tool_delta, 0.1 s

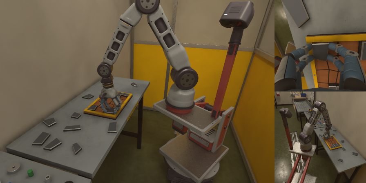R -139 512 813, 10 99 -3, -94 10 33, 41, tips 18 -28 146, 18 29 146, -18 26 145, -18 -26 145. Base. Camera 546, 1 43 90, 100 -2 0

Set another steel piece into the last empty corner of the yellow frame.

R499500501500500500486t500504499i500496500m500496500r500504499 B500500500
